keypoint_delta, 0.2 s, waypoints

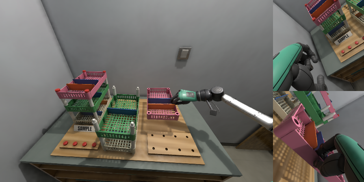R 250 402 451, -31 86 41, -92 -38 10, 0, tips 14 42 123, 23 52 125, 6 54 126, -10 41 58, -21 41 52. L -465 199 79, 0 100 0, -5 0 -100, 19, tips 17 -23 107, 17 -71 107, 7 -44 74, -10 -40 66, -21 -39 60. Base. Camera 1441, 0 56 83, 100 0 0

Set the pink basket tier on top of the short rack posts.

R483446495497499502497499501t510547462i493472483m497471479r500501498l500500500 L500500500500500496500500505t500500500i500500500m500500501r500500500l500500500 B500501500
